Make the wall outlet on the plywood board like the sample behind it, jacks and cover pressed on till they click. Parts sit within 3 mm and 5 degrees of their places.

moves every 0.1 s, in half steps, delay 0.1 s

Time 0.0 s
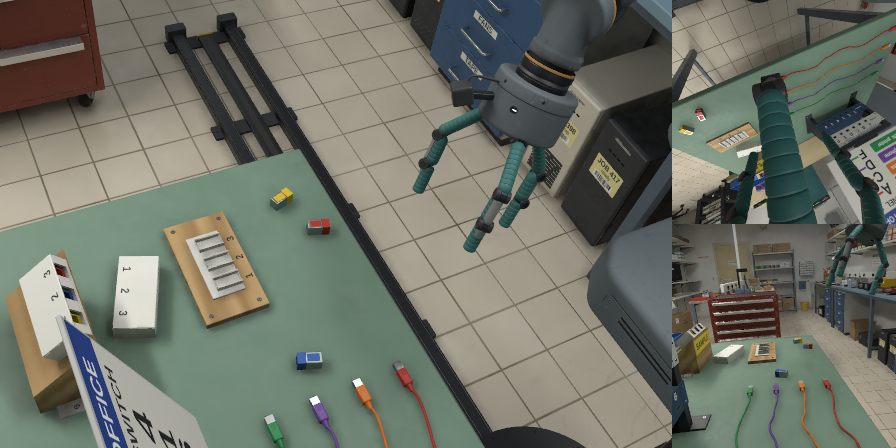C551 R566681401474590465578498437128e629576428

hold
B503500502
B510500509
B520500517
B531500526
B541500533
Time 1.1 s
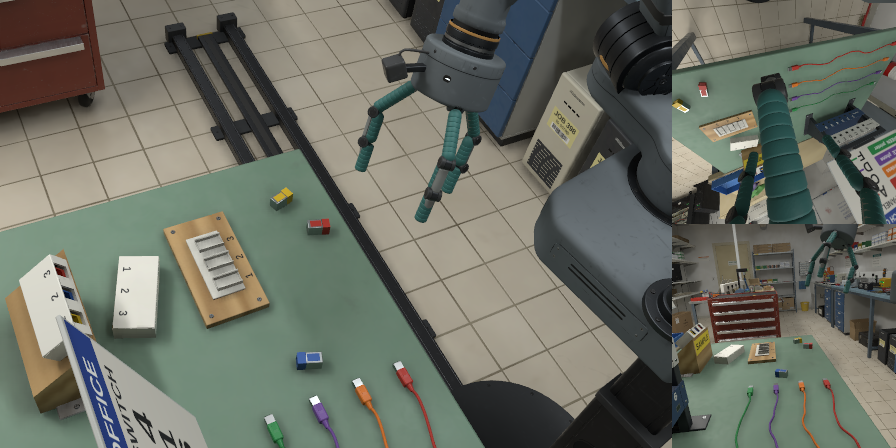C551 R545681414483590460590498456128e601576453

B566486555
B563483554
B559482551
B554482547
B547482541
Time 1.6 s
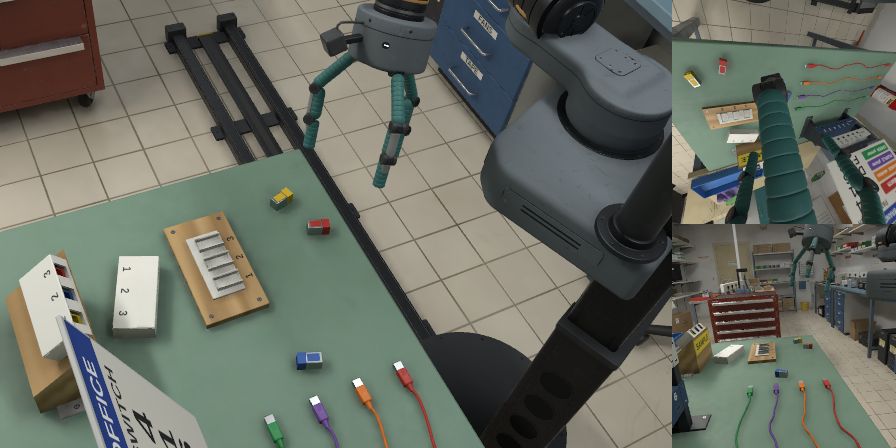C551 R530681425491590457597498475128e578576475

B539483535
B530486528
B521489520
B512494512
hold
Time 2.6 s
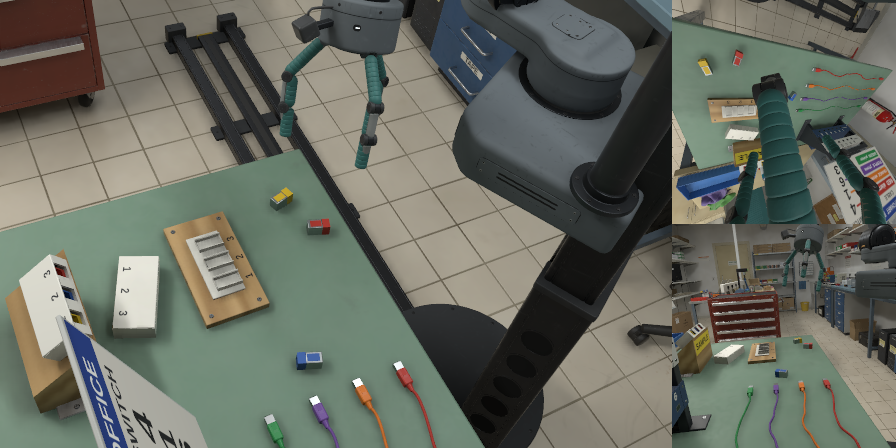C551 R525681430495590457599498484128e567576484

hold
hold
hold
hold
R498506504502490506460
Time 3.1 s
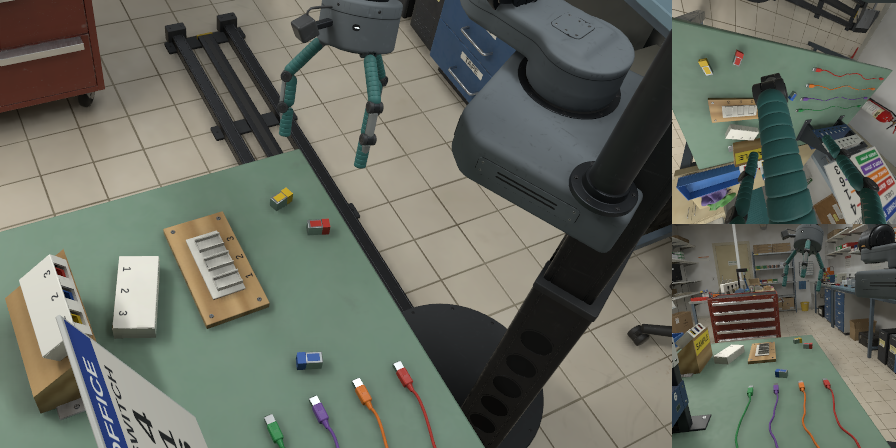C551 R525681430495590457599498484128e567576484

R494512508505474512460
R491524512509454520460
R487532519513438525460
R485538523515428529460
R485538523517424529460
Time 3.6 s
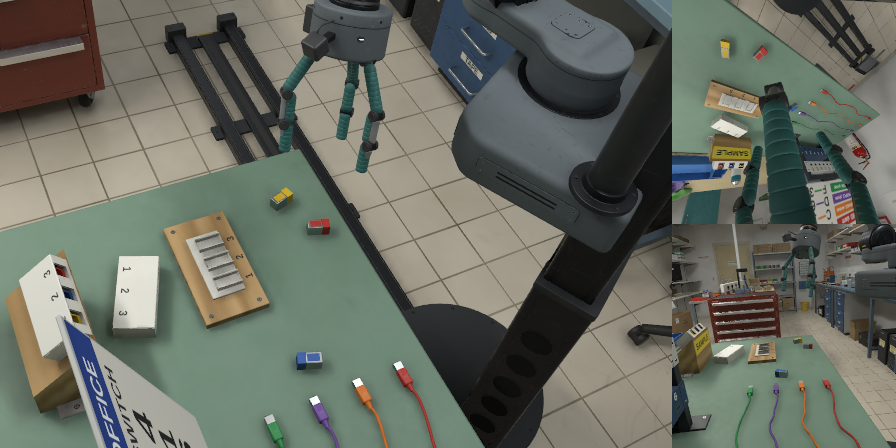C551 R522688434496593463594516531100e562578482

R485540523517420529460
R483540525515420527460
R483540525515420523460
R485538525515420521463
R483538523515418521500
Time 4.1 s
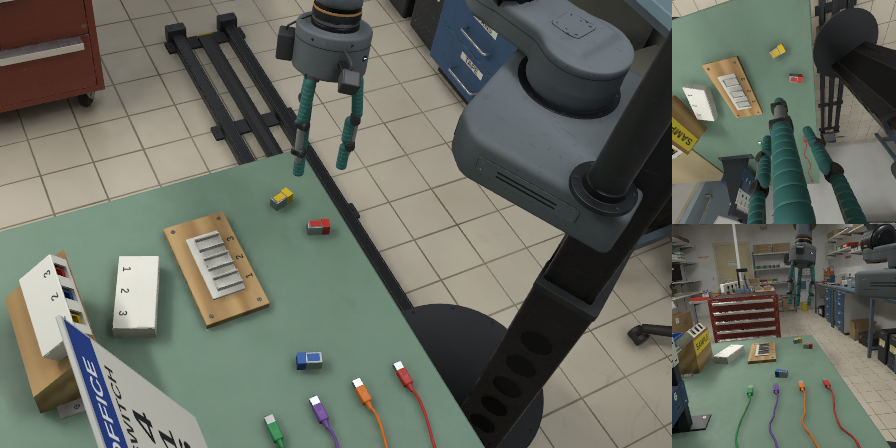C551 R518699440498597474541524588055e554583478

R483538523515418519500
R485538525515418517500
R485540525515418515500
R483540523515416513500
R485540523515416511500
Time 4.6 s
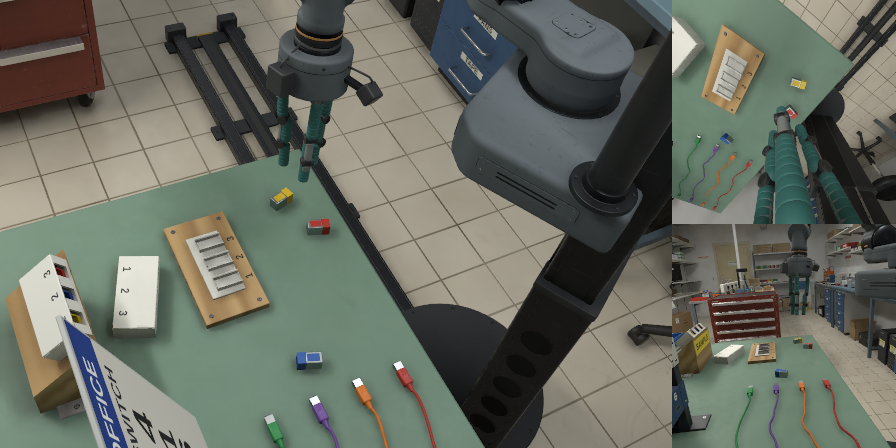C551 R514710447499599486463512592036e545589474

R483538523514416509500
R483538525514418507500
R485544525512420505500
R487550521512424501500
R489558515510444501500
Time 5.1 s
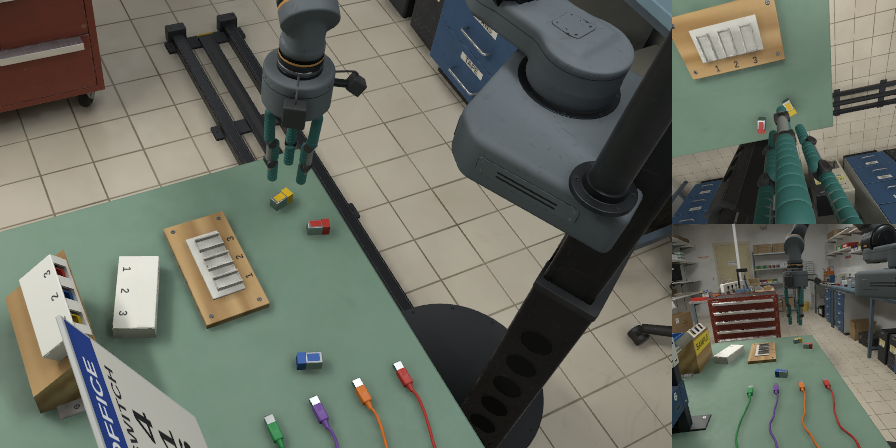C551 R509722453500600497409502541036e536597469

R492562508506466502500
R498550504502484502500
R500532504
R500516502
R500508500500500500500
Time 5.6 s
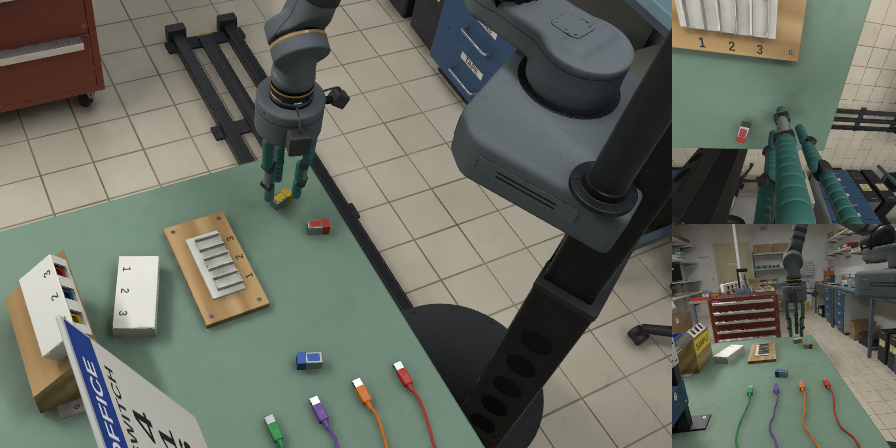C551 R509733454500600500403500525036e530605466

hold
hold
hold
R500512500
R498524500500502500500
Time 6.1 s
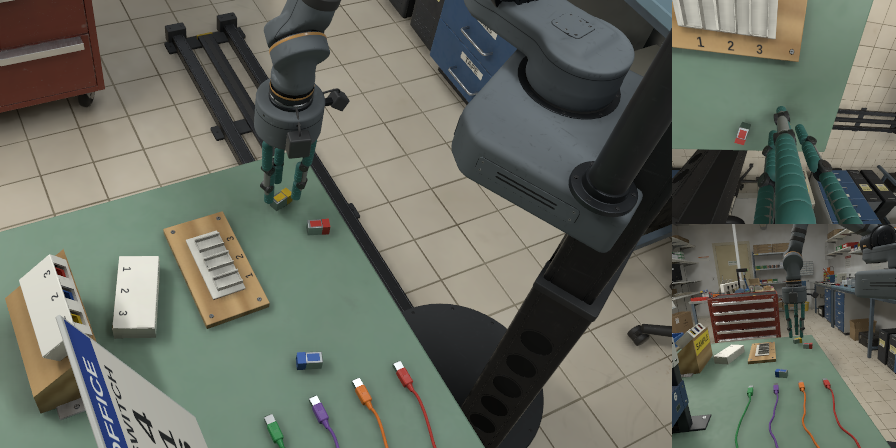C551 R508734454500600500403500525036e530606466

R498524500
R498516498500502500473
R500508500
hold
hold
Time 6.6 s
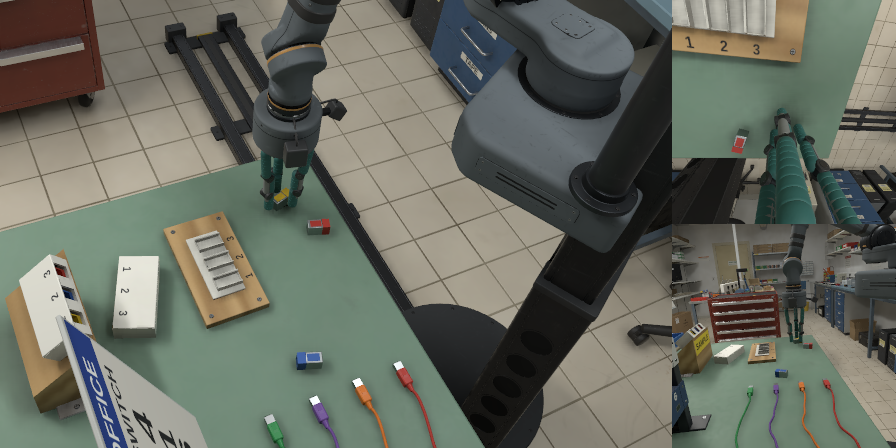C551 R508738454500600500403500526023e528609465

hold
hold
hold
hold
R500498500
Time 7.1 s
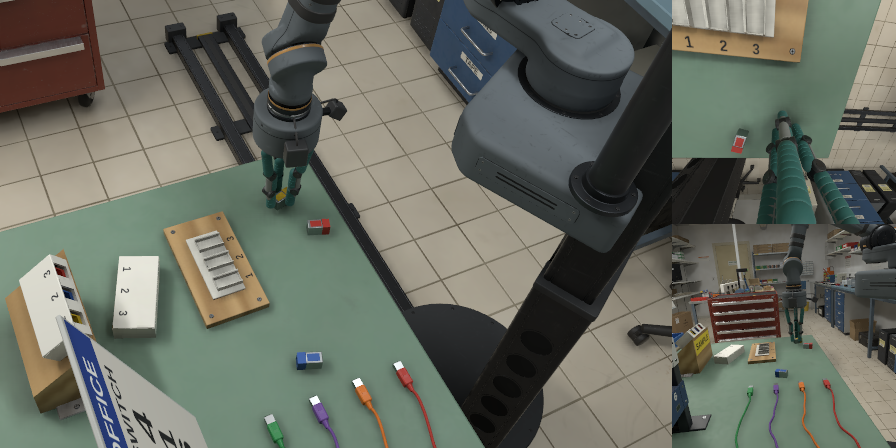C551 R508738454500600500403500526021e528609465

R500482498
R497464490
R484450463500506500500
R471446431500514500500
R457464404502520500500
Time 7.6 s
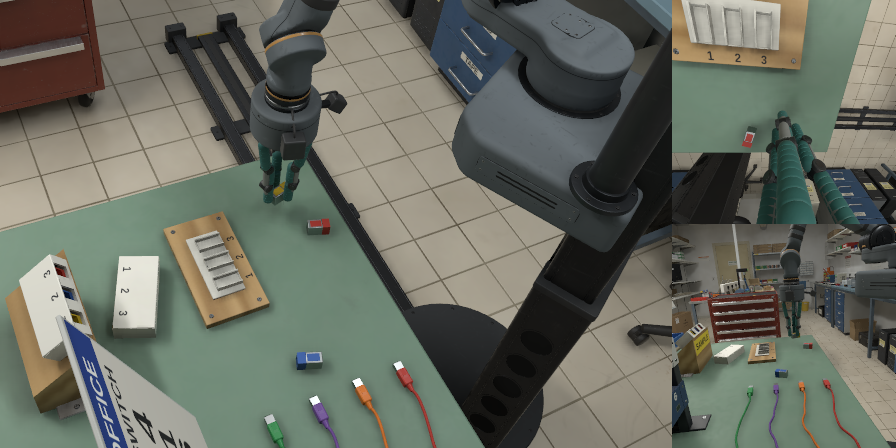C551 R505728447500600499405500531021e531603462

R452488388502524500500e487522433
R450502384500524500500e478536429
R452502388498522502500
R457504402498518502500
R466510420498516502500
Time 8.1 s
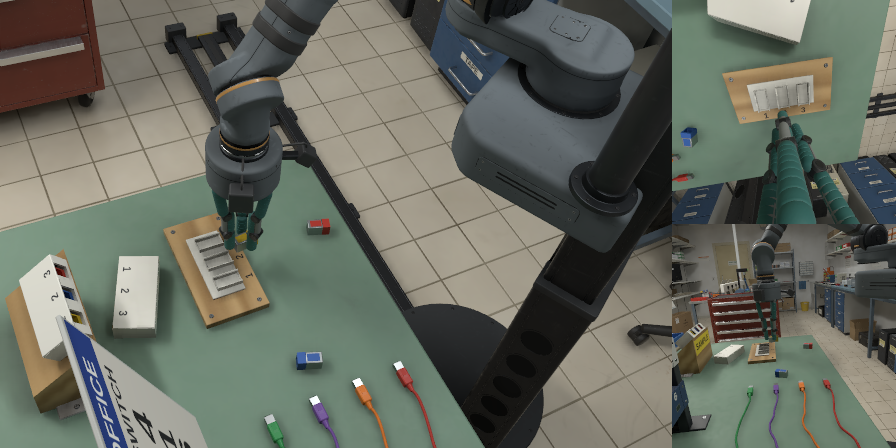C551 R492727418501600501413500550021e525611443

R477516449498510502500
R489518477498504502500
R496514494
R498508500
R500504500
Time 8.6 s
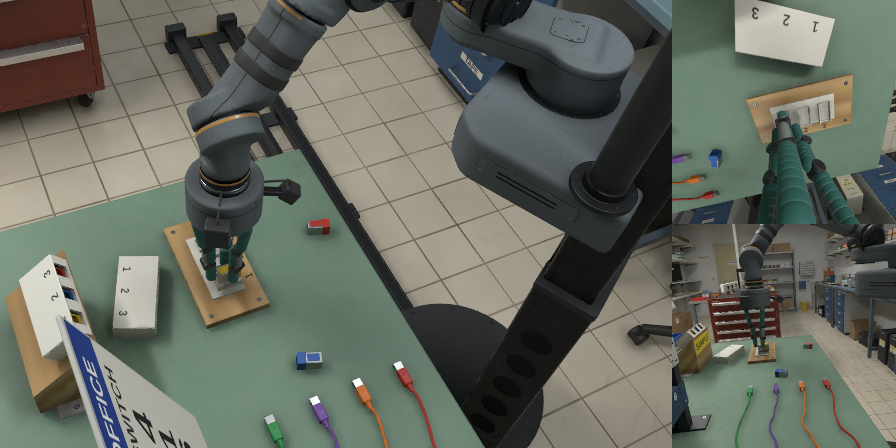C551 R489731410500600500416500554021e522616438

hold
hold
hold
R500502502500502500500
R502506502500504500500
R502510502
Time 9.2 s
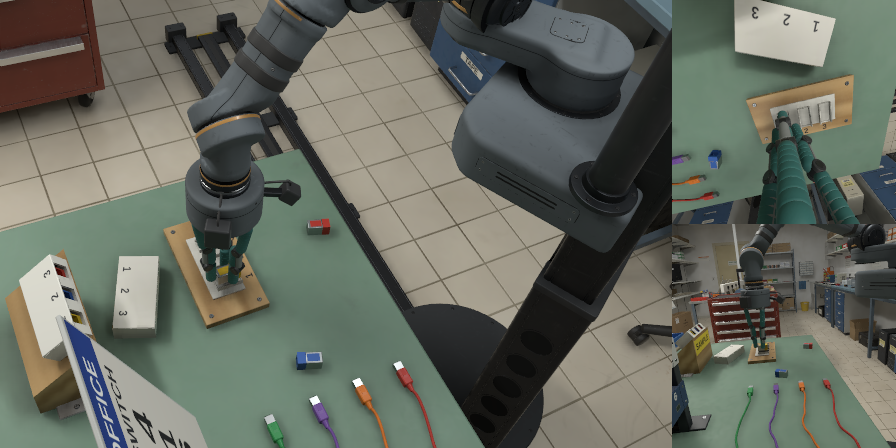C551 R489731410500600500416500555021e522616438

R500512502
R500514500
R500512500
R500508500
hold
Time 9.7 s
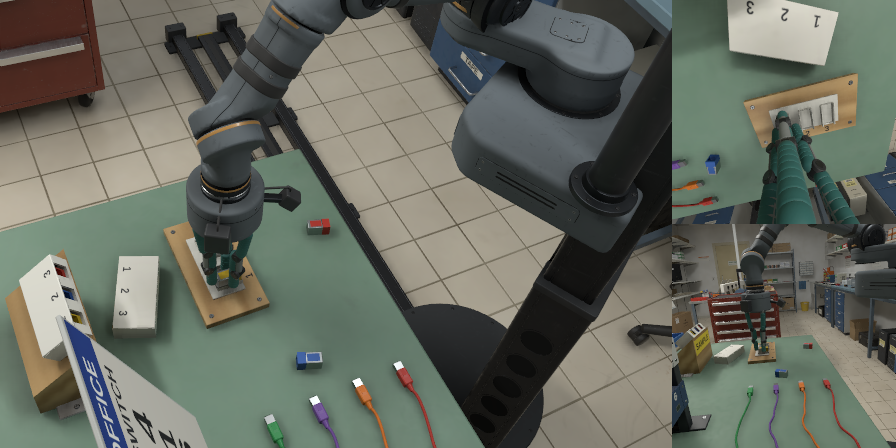C551 R489734411500600500417500555021e522618437

hold
R500514500
R500520500
R500522500
hold
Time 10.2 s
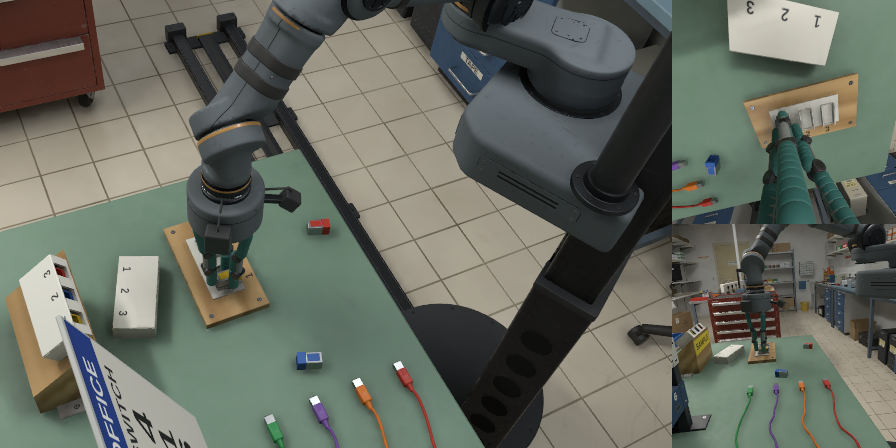C551 R489734411500600500417500555021e521619437

R500514500
R500506500
R500500500
R500496500
R500494500
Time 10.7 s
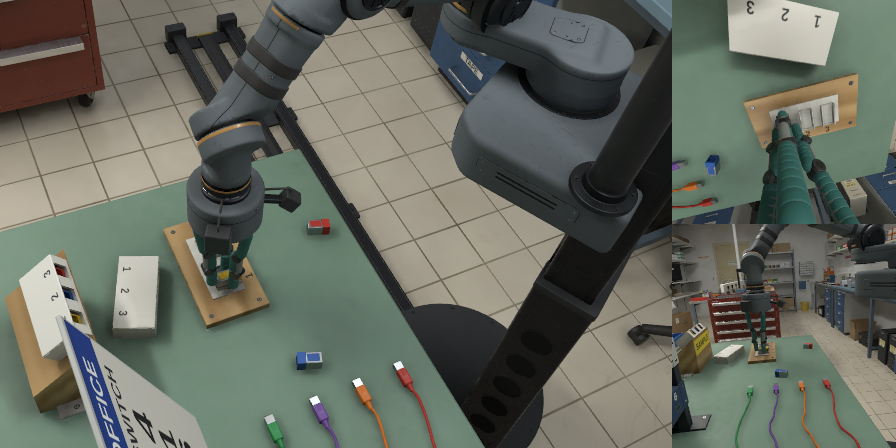C551 R489734411500600500417500555021e522618437

hold
hold
R500494500500500500510
R500494500500500500507
R502496502
hold
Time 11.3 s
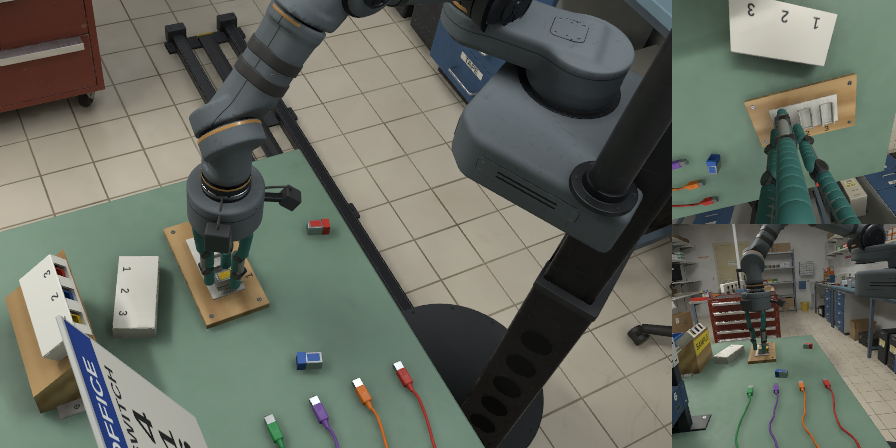C551 R489733411500600500417500555028e522618437

R500498500
R500492500
R511480489500502500500
R531470472500508500500
R556474451502512500508
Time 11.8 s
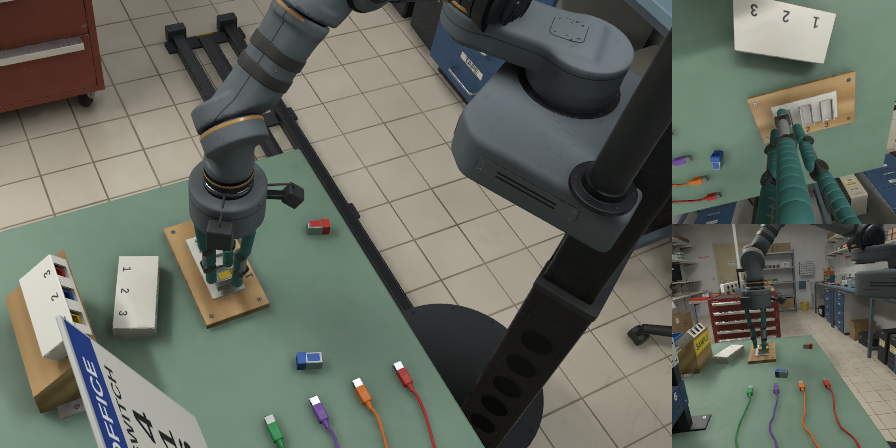C551 R492730408500600499418500558028e524614436

R579486430502518498500
R590496415500522498500
R592500413500522500500
R586506424500520500500
R573512434500516498500
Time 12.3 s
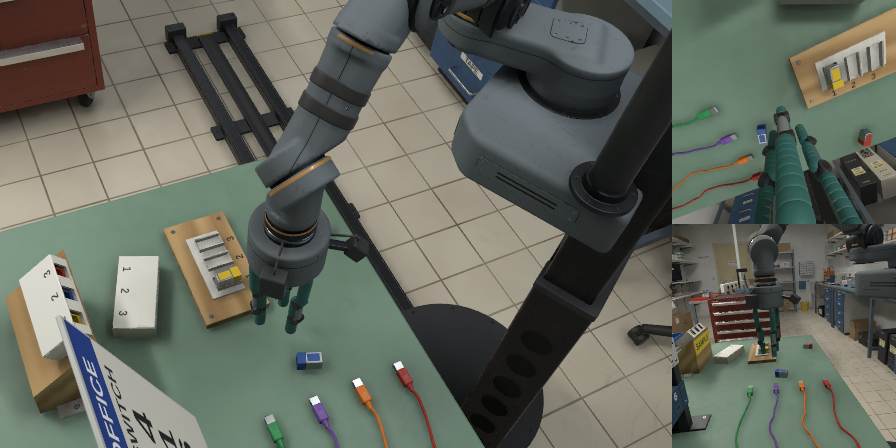C551 R515728387499600500430499572036e538612422

R550518455500512498500
R525522475
R510520492498502500500
R502512500
R500506500
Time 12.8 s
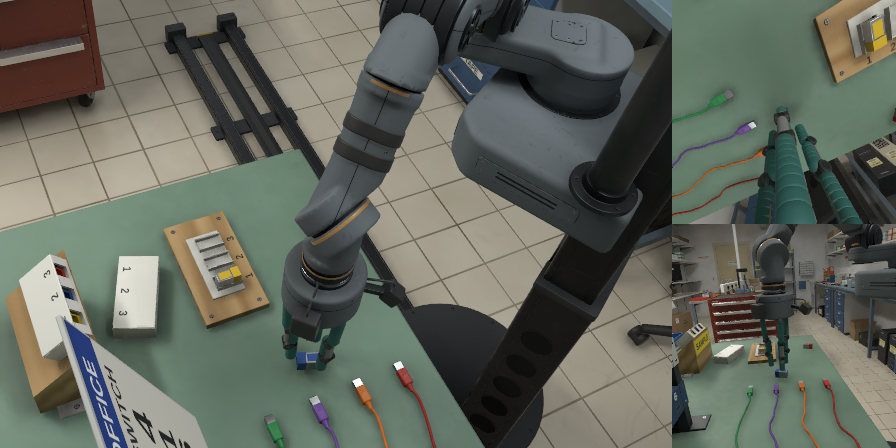C551 R522733381500600500435499576036e541615416

hold
hold
hold
hold
R498512502500506500500
R496526504500512500500
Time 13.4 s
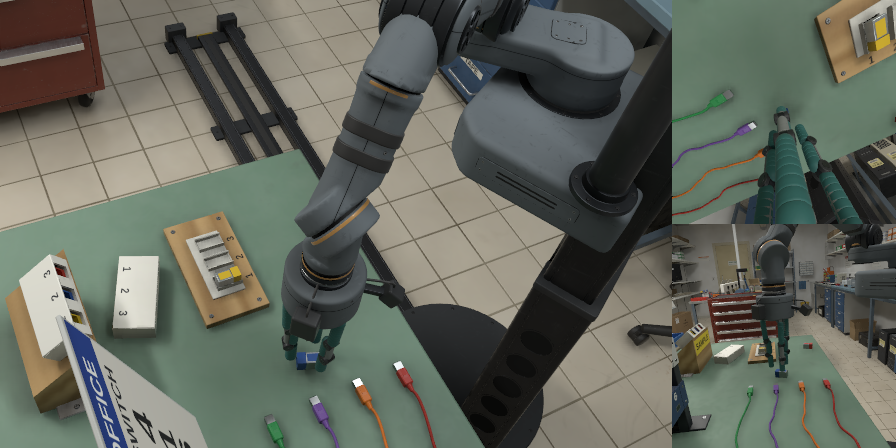C551 R522734381500600500436500577036e541616416

R496528502
R498520500500504500473
R500510500
hold
hold
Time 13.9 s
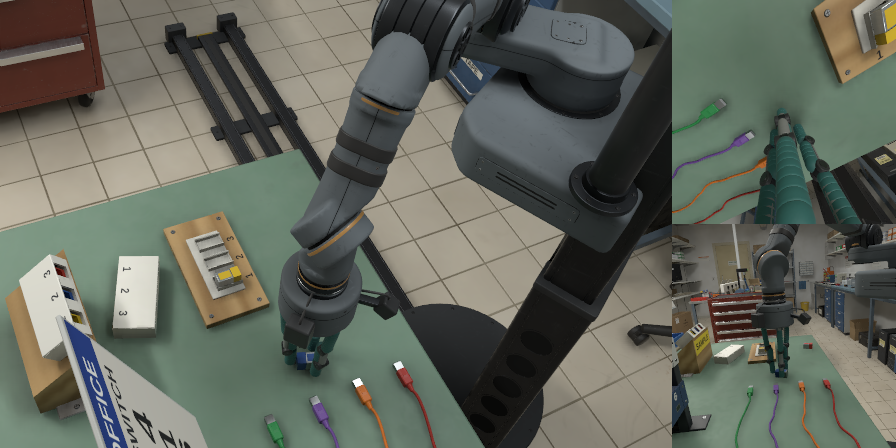C551 R521739381500600500439500580022e540619415

hold
hold
hold
hold
R500498500
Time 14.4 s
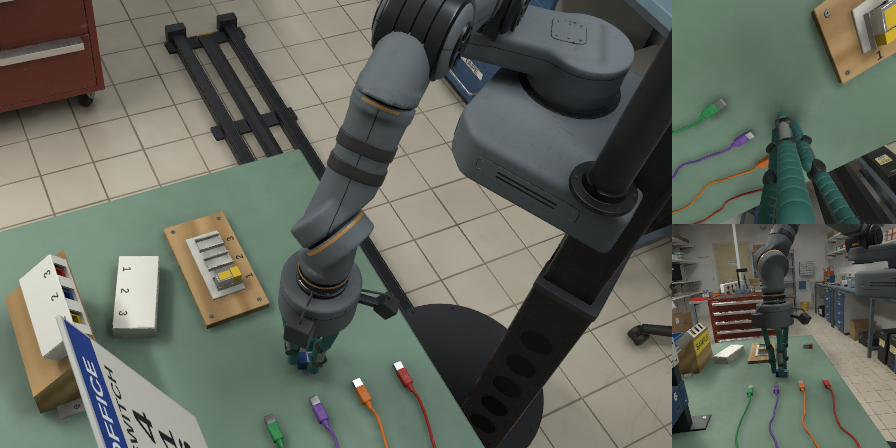C551 R521739381500600500439500579021e540619415

R500482500
R498464502500506500500
R489448515500526500500
R479442525500548498500
R472462535500568498500
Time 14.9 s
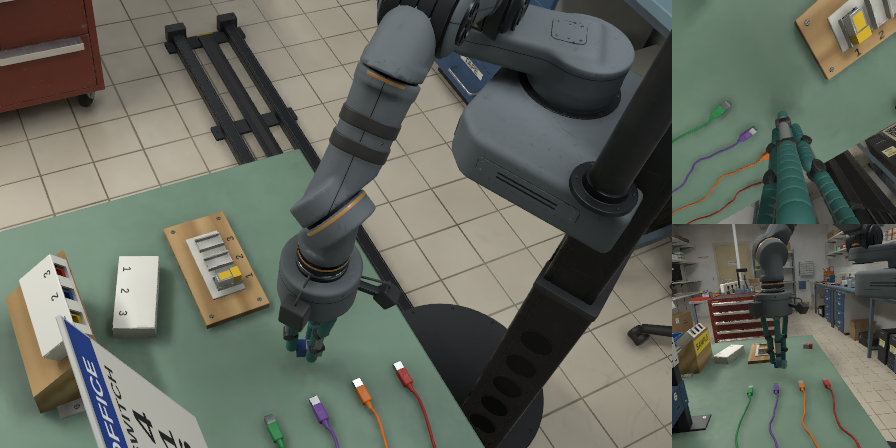C551 R519728384500600500455500590021e540612420

R466488542500582498500
R464500542500588500500
R462500542502588500500
R462500544502586500500e482508533
R464500544500586500500
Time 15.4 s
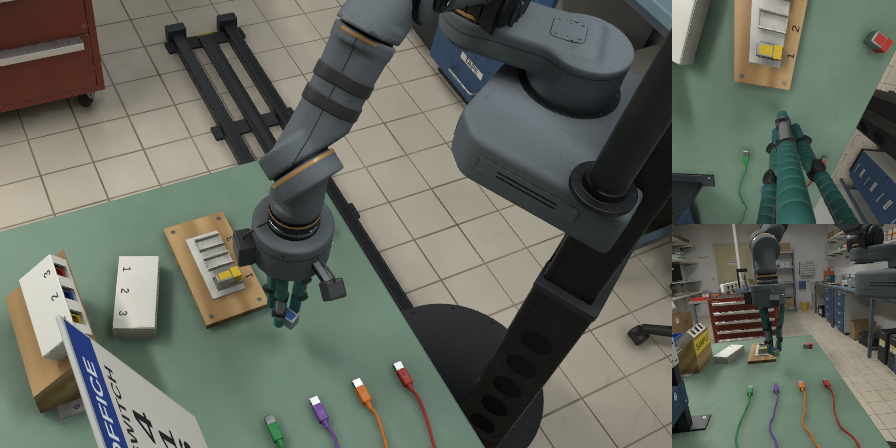C551 R509727395500600501533499594021e535611429

R464500544498588502500
R464500542500588502500
R464500542500588500500
R462500542500588500500
R462500544500586500500
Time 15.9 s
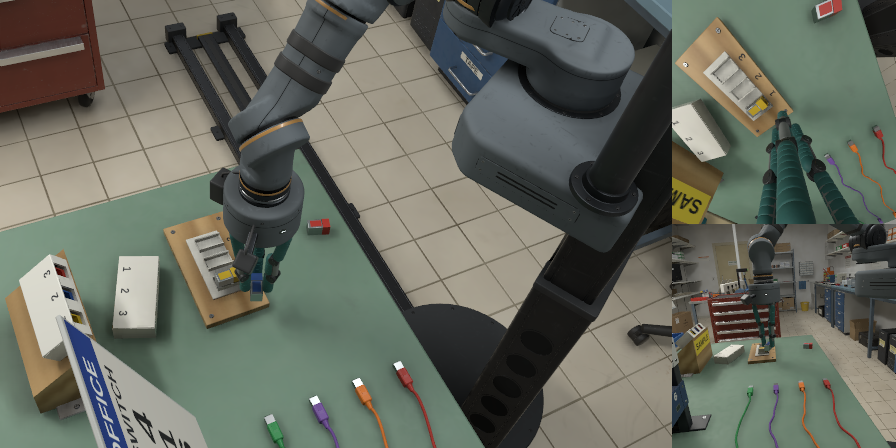C551 R500727407500600500592500539021e530612437

R464500544500586500500
R464500544500588500500
R466502542500584500500
R470506536500574500500
R475510529500560500500
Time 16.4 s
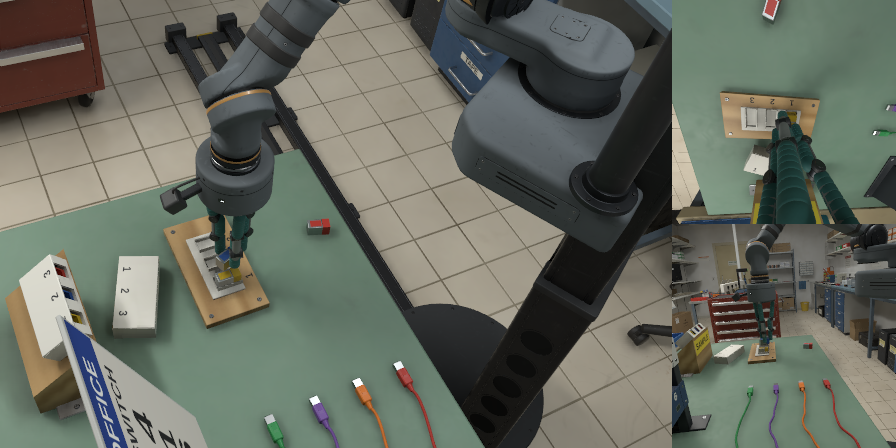C551 R490727418500600500593500463021e525613445

R483514519500538502500
R492516508500518502500
R498514502
R500508498500502500500
hold
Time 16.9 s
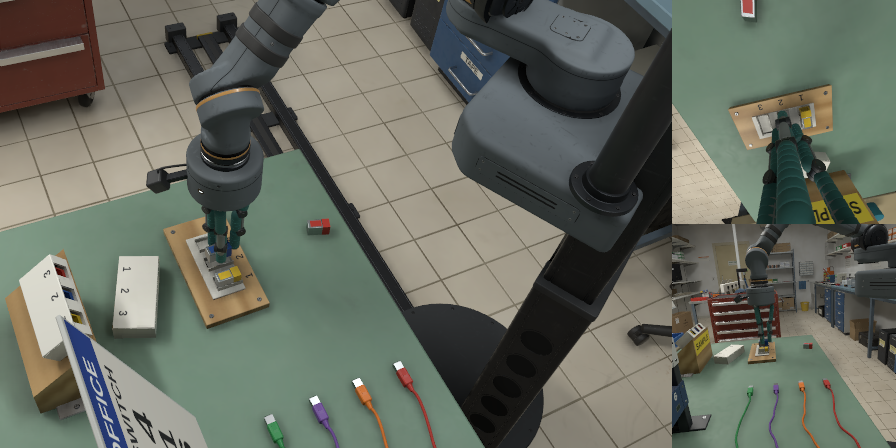C551 R488731421500600500584500446021e523615446

R500500500
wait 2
R500504500500504500500
R500510498500508500500
R500514498500506500500
R500514500
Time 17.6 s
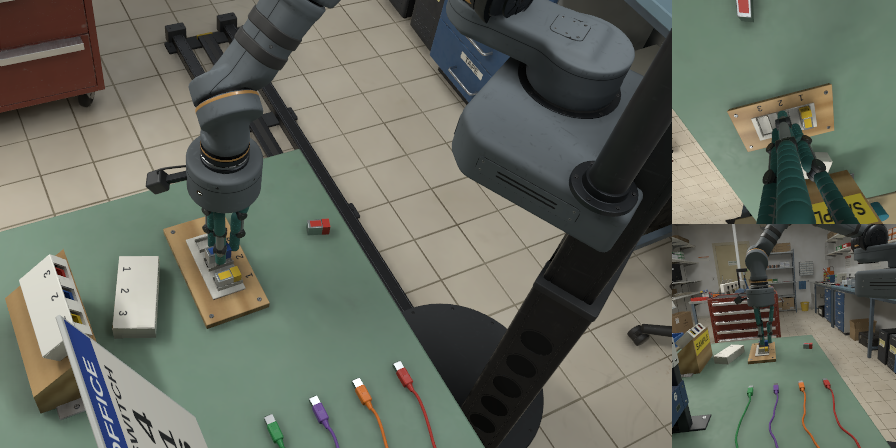C551 R488732421500600500582500443021e522617445

R500514500
R500514502
R498512500
hold
hold
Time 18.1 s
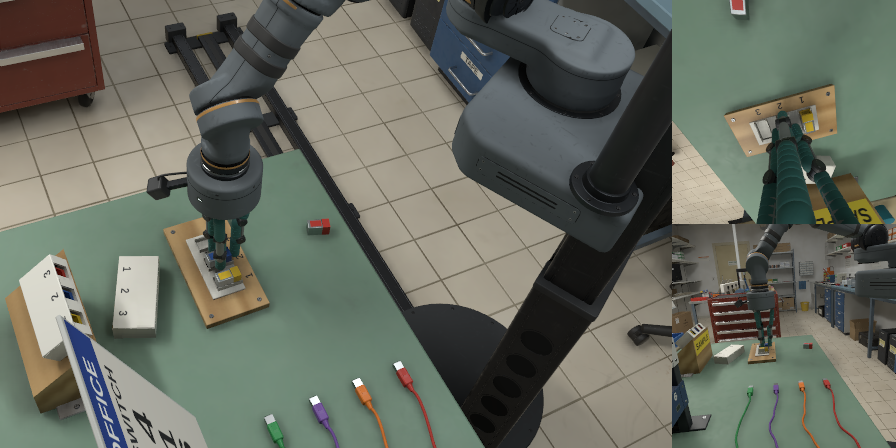C551 R488734420500600500582500443021e522618445

R500512500
R500520500
R500522500
hold
R498514500
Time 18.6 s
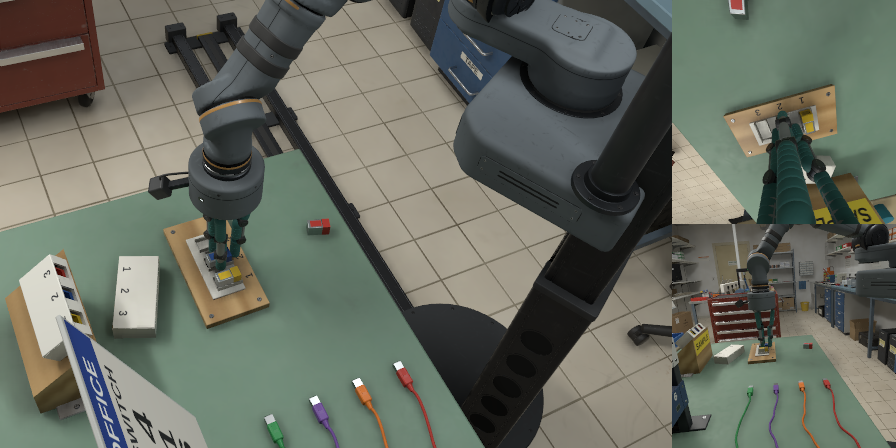C551 R488735420499600499582501443021e522618445

R498506500
R498500500
R498496500
R498494500
hold
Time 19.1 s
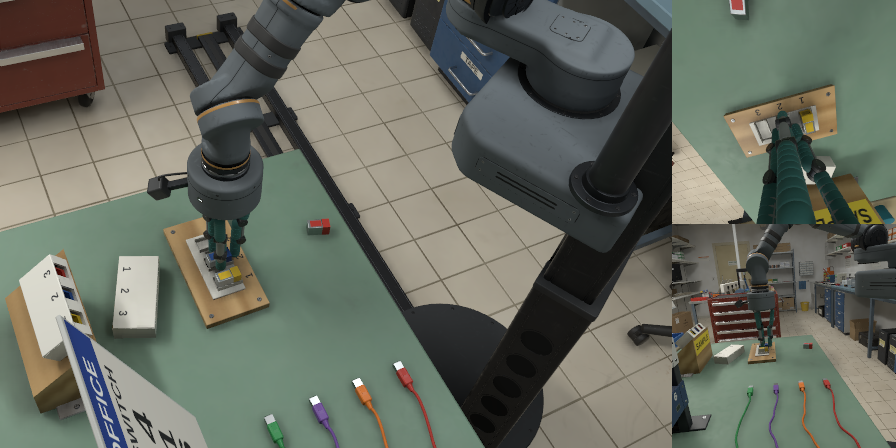C551 R488735420500600500582500443021e522618445

hold
R498494500500500500510
R498494500500500500507
hold
hold
